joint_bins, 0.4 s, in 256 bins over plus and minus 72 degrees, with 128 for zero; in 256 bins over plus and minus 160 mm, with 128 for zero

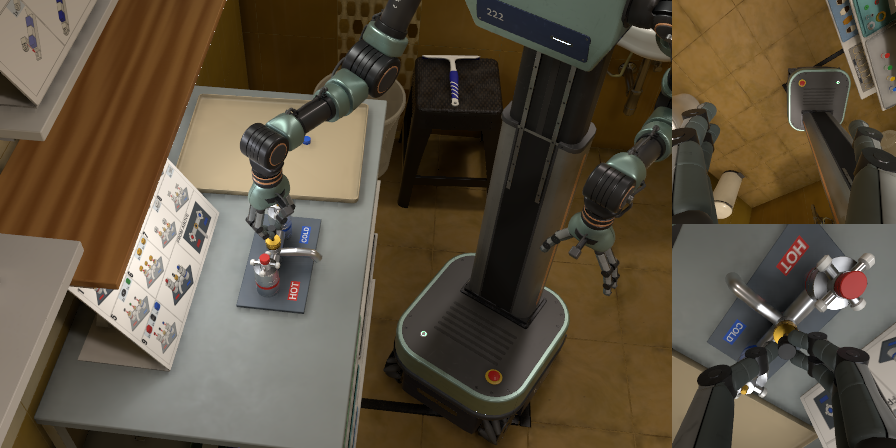R joints 22 9 75 9 -97 14, 535 -307 969, 0 0 -100, 96 -28 0, 8, tips 0 -13 145, 12 12 146, -12 13 147. L joints -32 6 130 7 -98 91, 243 249 971, -1 -2 -100, -7 -100 2, 126, tips 0 75 145, 12 -74 147, -12 -74 147. Torso joints 928. Base. Camera 1306 462 2244, -51 -40 -76, -61 79 -1

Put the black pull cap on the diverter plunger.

128 128 126 128 130 128 0 128 128 128 128 128 128 128 128 128 128 128 128 128 128 128 255 128 128 128 128 128 128 128 128 128 128 128 128 128
